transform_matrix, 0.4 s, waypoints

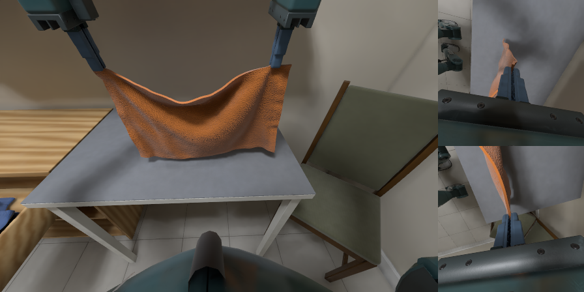R 496 -153 518, 16 0 -99, 99 -1 16, 3. L 500 244 516, 16 0 -99, 99 0 16, 3. Base. Head -3 41. Camera 113 -4 604, 75 -4 -66, -5 -100 0
right matrix: 0.006 0.987 0.162 0.496 1.000 -0.006 0.000 -0.153 0.001 0.162 -0.987 0.518; gripper: 0.003
left matrix: 0.002 0.987 0.158 0.500 1.000 -0.002 0.000 0.244 0.000 0.158 -0.987 0.516; gripper: 0.003
base: 0.000 0.000 0.000
head: -0.052 0.722

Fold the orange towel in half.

right matrix: 0.006 0.987 0.162 0.497 1.000 -0.006 0.000 -0.153 0.001 0.162 -0.987 0.518; gripper: 0.002
left matrix: 0.001 0.988 0.157 0.499 1.000 -0.001 0.000 0.244 0.000 0.157 -0.988 0.516; gripper: 0.002
